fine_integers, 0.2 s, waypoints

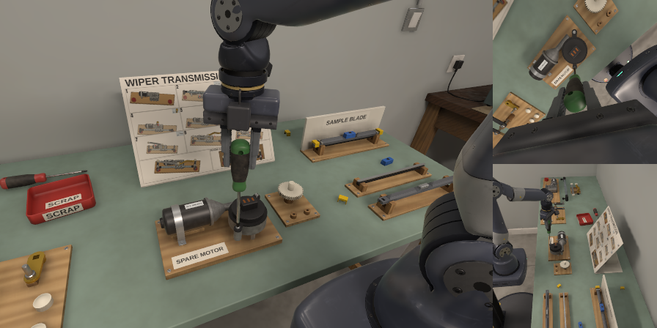R 341 192 1100, -1 1 -100, -49 -87 0, 32. Base. Camera -22 348 1359, 75 -35 -56, -40 -92 4
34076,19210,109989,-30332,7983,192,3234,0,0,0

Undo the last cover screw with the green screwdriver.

34076,19210,110189,-31186,-3775,264,2373,28,48,2
